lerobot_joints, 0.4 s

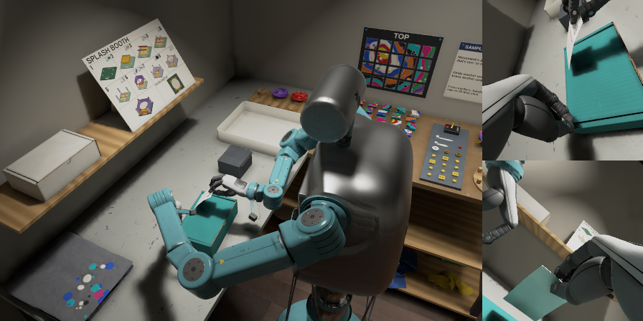R joints 48 23 -93 115 -49 -95 90, 468 -43 179, 82 -2 -57, 57 -1 82, 0, tips 16 42 123, 23 51 125, 5 53 125. L joints 69 32 -69 82 77 -66 -19, 531 120 133, -6 12 -99, -45 88 14, 0, tips 15 -43 124, 21 -54 125, 4 -49 125. Torso joints 387. Base. Camera -17 822 1129, 30 -71 -64, -93 -36 -5
{"right_j1.pos": 48.5, "right_j2.pos": 23.1, "right_j3.pos": -93.4, "right_j4.pos": 115.2, "right_j5.pos": -49.0, "right_j6.pos": -94.7, "right_j7.pos": 90.4, "right_grip.pos": 0, "right_thumb_x.pos": 16.0, "right_thumb_y.pos": 41.7, "right_thumb_z.pos": 123.2, "right_index_x.pos": 22.9, "right_index_y.pos": 51.3, "right_index_z.pos": 125.1, "right_middle_x.pos": 4.7, "right_middle_y.pos": 52.5, "right_middle_z.pos": 124.7, "left_j1.pos": 69.2, "left_j2.pos": 31.6, "left_j3.pos": -68.9, "left_j4.pos": 82.0, "left_j5.pos": 76.9, "left_j6.pos": -66.2, "left_j7.pos": -18.7, "left_grip.pos": 0, "left_thumb_x.pos": 14.9, "left_thumb_y.pos": -43.1, "left_thumb_z.pos": 123.9, "left_index_x.pos": 20.7, "left_index_y.pos": -53.7, "left_index_z.pos": 124.9, "left_middle_x.pos": 3.7, "left_middle_y.pos": -49.2, "left_middle_z.pos": 125.3, "t1.pos": 386.7, "forward.pos": 0.0, "left.pos": 0.0, "turn_left.pos": 0.0}

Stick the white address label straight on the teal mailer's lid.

{"right_j1.pos": 48.0, "right_j2.pos": 14.8, "right_j3.pos": -93.4, "right_j4.pos": 107.2, "right_j5.pos": -49.0, "right_j6.pos": -94.8, "right_j7.pos": 90.3, "right_grip.pos": 0, "right_thumb_x.pos": 17.5, "right_thumb_y.pos": 57.4, "right_thumb_z.pos": 116.6, "right_index_x.pos": 19.9, "right_index_y.pos": 38.4, "right_index_z.pos": 119.1, "right_middle_x.pos": 4.9, "right_middle_y.pos": 46.5, "right_middle_z.pos": 121.7, "left_j1.pos": 69.2, "left_j2.pos": 31.6, "left_j3.pos": -68.9, "left_j4.pos": 82.0, "left_j5.pos": 76.9, "left_j6.pos": -66.2, "left_j7.pos": -18.7, "left_grip.pos": 0, "left_thumb_x.pos": 15.0, "left_thumb_y.pos": -45.8, "left_thumb_z.pos": 123.0, "left_index_x.pos": 21.1, "left_index_y.pos": -51.6, "left_index_z.pos": 124.0, "left_middle_x.pos": 3.8, "left_middle_y.pos": -48.5, "left_middle_z.pos": 125.0, "t1.pos": 386.4, "forward.pos": 0.0, "left.pos": 0.0, "turn_left.pos": 0.0}
